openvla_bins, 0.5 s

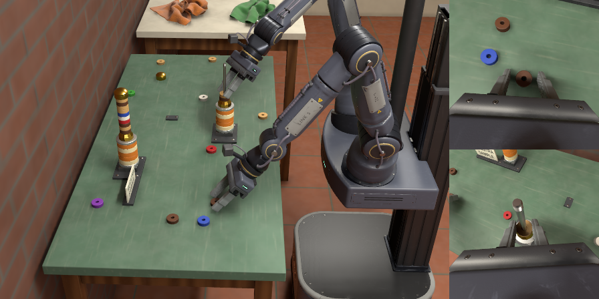R 0 -178 1779, -59 79 17, -45 -50 74, 29. L -23 135 1563, -65 66 37, -9 -55 83, 51. Base. Camera 1760, 0 -83 -56

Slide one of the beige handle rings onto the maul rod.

128 128 129 128 128 128 108 128 128 128 128 128 128 25 128 128 128
